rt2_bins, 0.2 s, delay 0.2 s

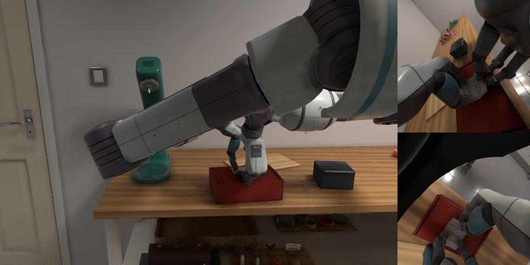R 488 258 105, 74 8 -66, -66 -6 -75, 0, tips 21 47 152, 30 63 154, 6 64 154. L 563 270 98, 8 -1 -100, -21 98 -2, 30, tips 21 -33 153, 30 -83 154, 6 -83 155. Base. Camera -494 439 506, 97 -1 -26, -1 -100 -1

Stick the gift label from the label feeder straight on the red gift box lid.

0 128 129 130 128 128 128 255 128 127 128 128 129 128 128 129 128 128 128 128 128 128 128 191 128 128 128 128 128 128 128 128 128 128 128 128
